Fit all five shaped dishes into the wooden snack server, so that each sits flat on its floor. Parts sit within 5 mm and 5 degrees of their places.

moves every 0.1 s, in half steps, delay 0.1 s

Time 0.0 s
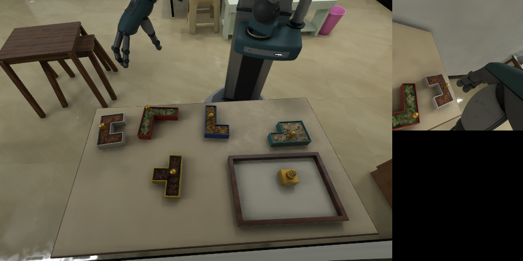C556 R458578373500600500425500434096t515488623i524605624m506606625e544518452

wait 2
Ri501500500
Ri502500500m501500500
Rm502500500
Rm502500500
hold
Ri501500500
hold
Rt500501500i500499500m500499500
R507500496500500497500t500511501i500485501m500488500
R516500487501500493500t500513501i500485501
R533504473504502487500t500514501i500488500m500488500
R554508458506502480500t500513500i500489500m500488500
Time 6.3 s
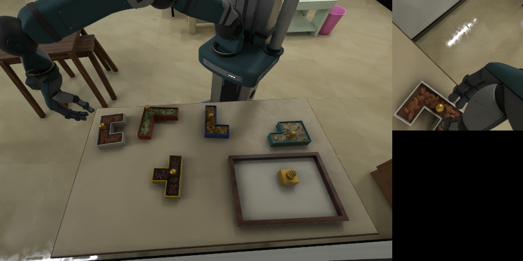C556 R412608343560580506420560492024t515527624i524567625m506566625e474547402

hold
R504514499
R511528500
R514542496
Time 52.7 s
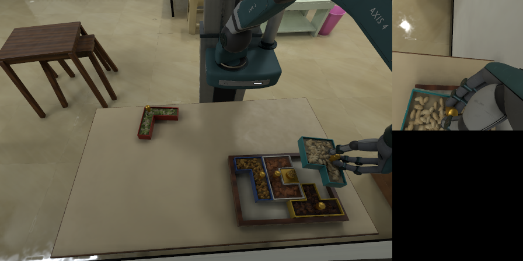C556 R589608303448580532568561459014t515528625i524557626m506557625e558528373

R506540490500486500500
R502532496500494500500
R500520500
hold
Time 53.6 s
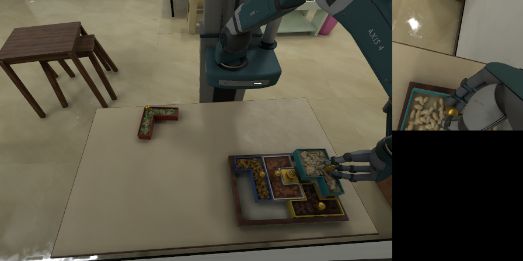C556 R590615301446580528571560464014t515528625i524557626m506557625e559530371

R500508504497494499500
R501510502
R500510500
R497508499
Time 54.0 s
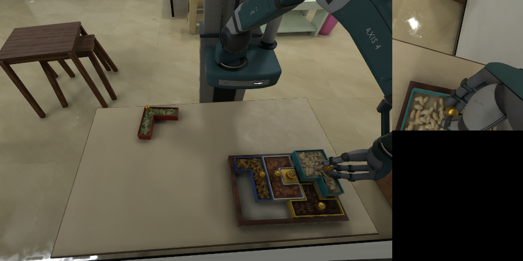C556 R590617302446581525573559465014t515528625i524557626m506557625e559530371

R494508494
R493508492
R494508494t499509497m500495497
R496508498
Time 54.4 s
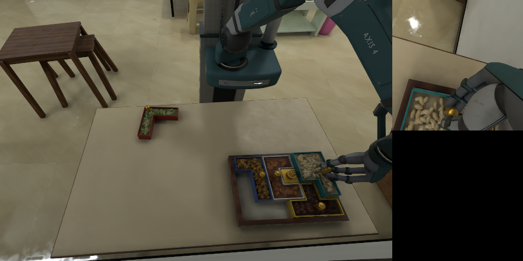C556 R589619300446581525573559465014t515528625i524557626m506557625e559531370

R498510501
R501510502
R501512502
R501514502
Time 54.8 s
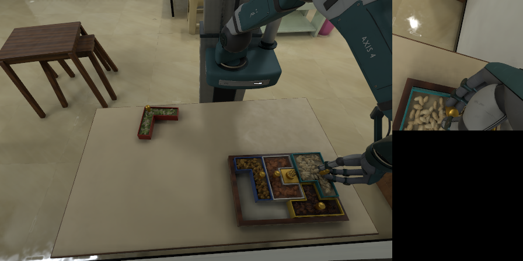C556 R589621300446581525573559465014t514528624i524556625m507557625e559532370

R501516502
R501514502
R499508503
hold
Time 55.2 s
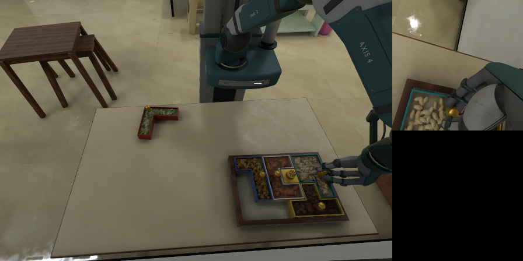C556 R589625301446581525573559465014t515528624i524556625m507557624e560532369

hold
R500498500t500505499i500498499m500498499
R500494500t500499500i500499500m500500501
R502492499t500498500i500502500m500502500
R503488498t500496500i500504500m500504500
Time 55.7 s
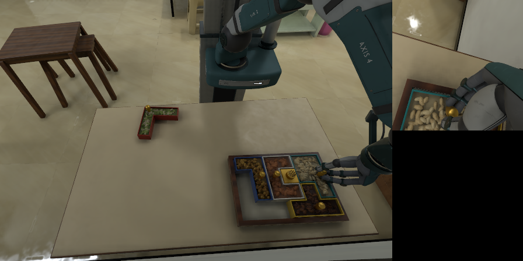C556 R589624301446581525573559465016t515527624i524557626m507558625e560532369

R503486498t500494500i501511500m500510499
R503484498t500497500i500511500m500510500
R502482499t500501500i499507500m500506501
R500476500i499502500
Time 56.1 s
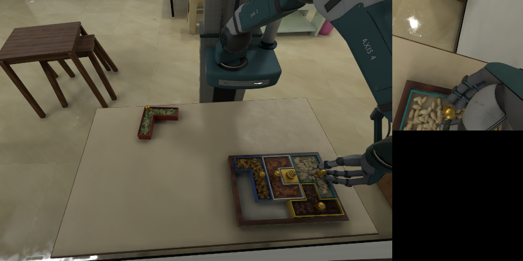C556 R590621300446581525573559465031t515522624i524568626m507568625e560531370

R497460502500502500500
R489446504500506500500
R469448511500518500500
R446462518502534499500t500501500i500499500m500499500
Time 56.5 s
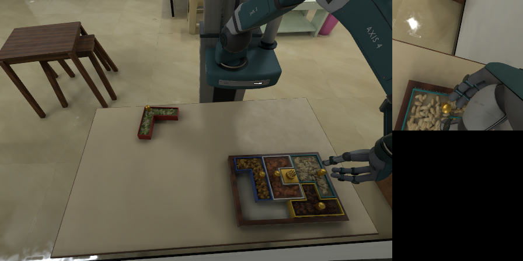C556 R588612301447581526571559463029t515524624i524569626m507569626e557528373

R418478527503552501500t501505499i500497499m499497499
R400490535502564499500t500501500i500499500m500499500
R389498540502572499500t500504499i500498499m500498499
R384500543502574499500t500506499i500497500m500497499
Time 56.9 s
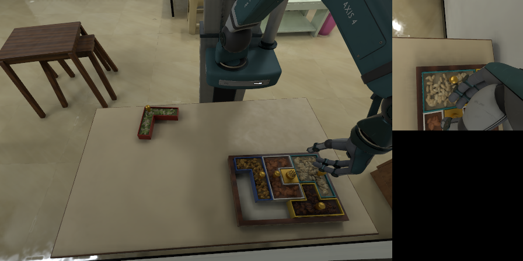C556 R571608308462581545551559438025t515527624i524567625m506567625e546520382

R382500544502578499500t500499500i500501500m499500500
R380500545502580499500t500501500i500499500m500499500
R378500546502582499500t500497501i500501500m500502501
R378500549502584499500
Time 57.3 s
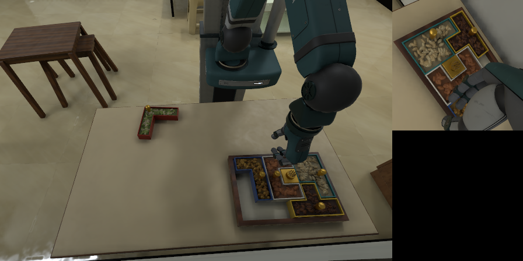C556 R547608318493580559509560420022t515529624i524566625m506565625e536514392

R377498551500586500500
R378498553500586500500
R377500556502588499500
R378502557502590499500
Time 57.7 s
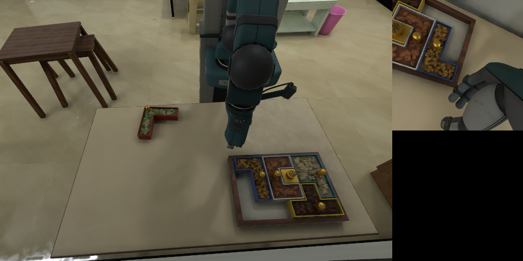C556 R523608329530580552460560431024t515527624i524566625m506567625e530511403

R378500560500592500500
R379500562500592500500
R382500564500590500500
R385500565500590500500
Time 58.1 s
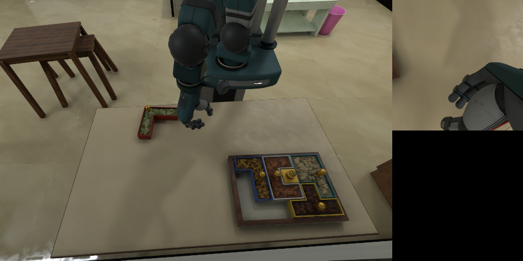C556 R498608340556580522426560471024t515527624i524566625m506567625e527509411

R386500567500590500500
R389502568500588500500
R392506566500586500500
R396510563500584500500
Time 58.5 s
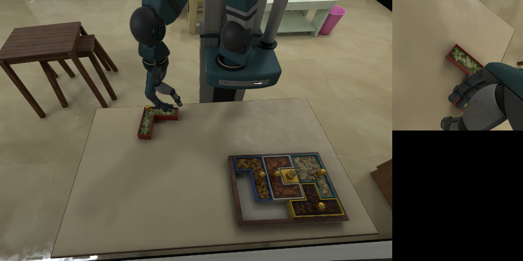C556 R474608353558580483424560523024t515527624i524566625m506567625e524509414

R406522557500576500500
R420530549500564500500
R441526534500544500500
R463514520498526501500
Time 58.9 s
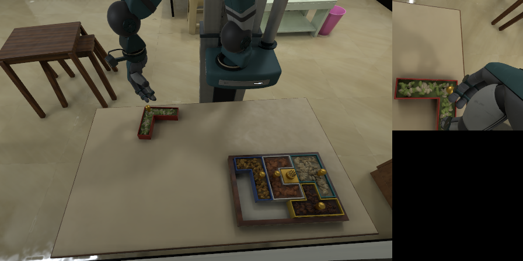C556 R455613364542580457446560558024t515527624i524566625m506567625e517511412

R483504507499512503500
hold
hold
R500516500500500500500
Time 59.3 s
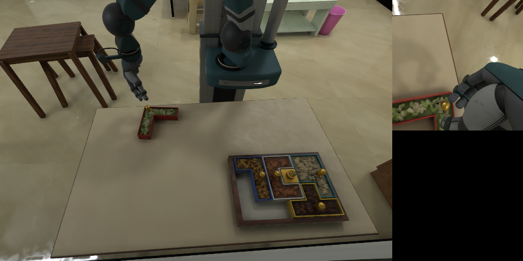C556 R452614365538580453450560562024t515527624i524566625m506567625e516511412

R502532499
R503540498
R503540498
R500536500
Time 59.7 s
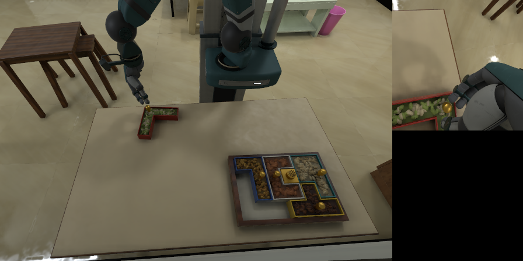C556 R452620365538580453450560562024t515527624i524566625m506567625e513512410

R500528500
R500520500
R500514500t500505500i500496500m500495500
R500510500
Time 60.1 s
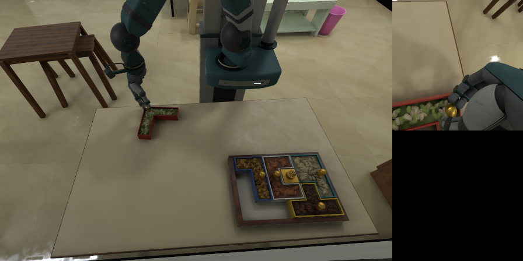C556 R452626365538580453450560562024t515527624i524566625m506567625e510513409

R500508500t500502500i500496500m500495500
R500508500t500500499i500496500m500495500
Rm500496500
Ri500497501m500496501
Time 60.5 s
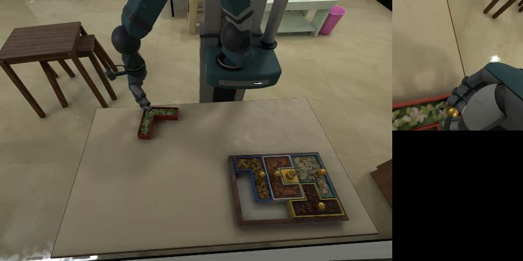C556 R452627365538580453450560562017t515527625i523559625m506558625e510513409

Ri500497501m500498501
Rt500501500i500496500m500501500
Rt500503500i500500499m500498499
Rt501508499i500499499m500497499
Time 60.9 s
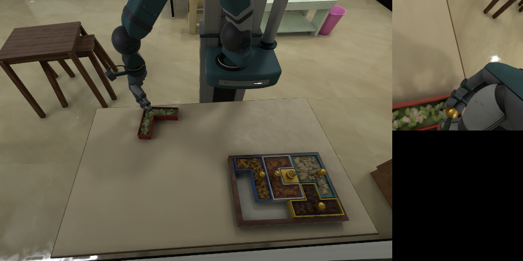C556 R452627365538580453450560562015t515526625i524557625m506556625e510513409

Rt501512497i499496498m500495498
Rt501513497m500494498
R500494500t501513497i499494499
R500486500m500494498
R500470500i499494498
R500456500
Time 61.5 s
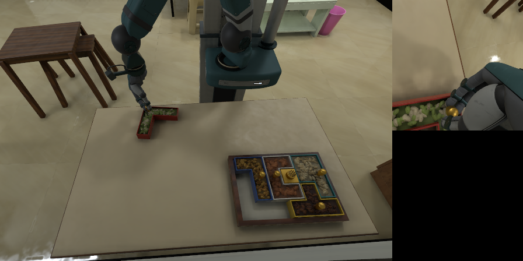C556 R452626365538580453450560562013t515529624i524557626m507556626e512512410

R500440500
R501432497
R505434493500496500500
R513444483500490500500
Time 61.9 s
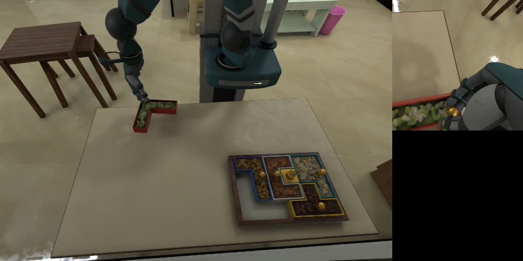C556 R453613365538580453450560562012t515529624i524556625m507556626e518510413

R526456469500482500500
R539470452500472500500
R554484434500462500500
R568494418502454499500
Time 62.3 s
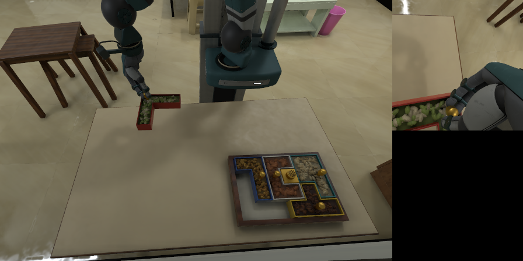C556 R459605357544580460440560553012t515529624i524556625m507556626e522510413

R576500409502448499500
R581500401500442500500
R582500399500442500500
R584500398500444500500
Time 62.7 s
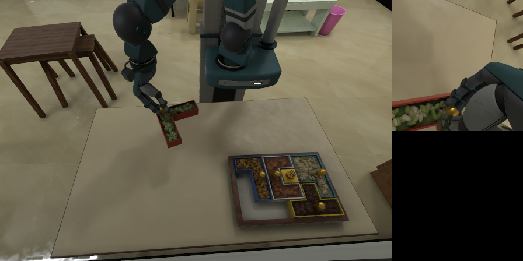C556 R476605338557580480425560526012t515529624i524556625m507556626e522511406

R585500399500446500500
R586500398500446500500
R586500398498448501500
R586500398498448501500
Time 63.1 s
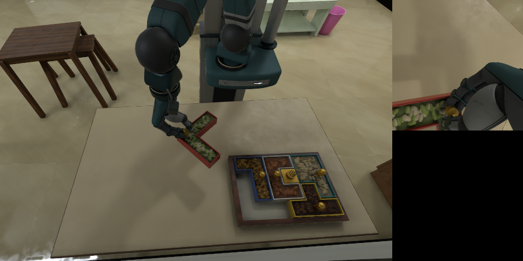C556 R495605318560580504421561495012t515529624i524556625m507556626e522514394

R586500398500450500500
R588500397500452500500
R588500397498456501500
R587502403498458501500
